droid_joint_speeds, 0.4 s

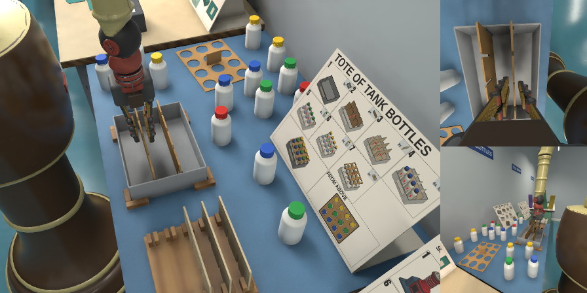R joints 28 22 50 106 8 2 54, 355 -172 93, 0 0 -100, -100 1 0, 22. Torso joints 375. Base. Camera 322 -855 777, 22 63 -75, 94 -34 0

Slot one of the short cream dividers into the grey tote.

[0.00, -0.03, -0.08, 0.08, -0.05, 0.02, 0.04, 0.83, 0.000, 0.000, 0.000, 0.000]
